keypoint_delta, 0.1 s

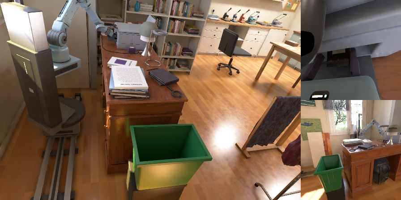R -259 602 1938, 84 50 22, 25 0 -97, 72. Base. Camera 1466, 8 56 82, 99 -15 0

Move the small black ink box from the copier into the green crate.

R507501501500500501500500501 B500500500
